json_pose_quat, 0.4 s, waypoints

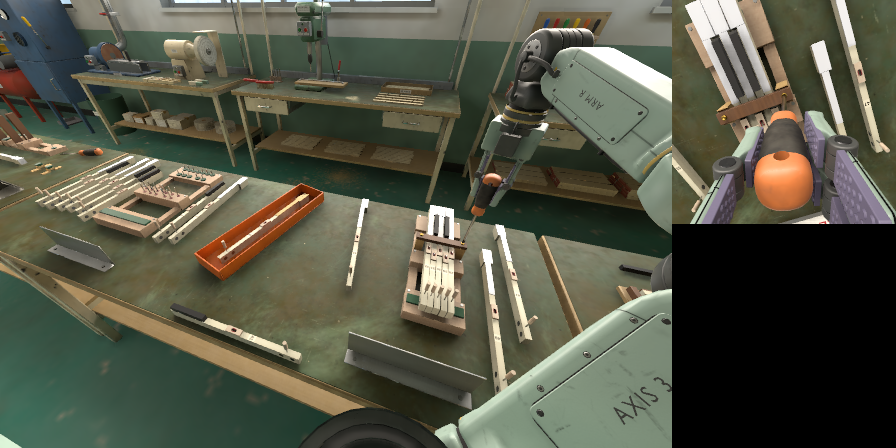R 775 -126 240, 0 0 -100, -35 -94 0, 31. Base. Camera 235 29 539, 71 26 -65, 34 -94 0
{"arm": {"position": [0.775, -0.126, 0.240], "rotation": [0.000, 0.984, -0.176, -0.001], "gripper": 0.031}, "base": [0.000, 0.000, 0.000]}

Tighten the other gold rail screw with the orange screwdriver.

{"arm": {"position": [0.777, -0.124, 0.239], "rotation": [0.001, 0.783, -0.622, -0.001], "gripper": 0.021}}
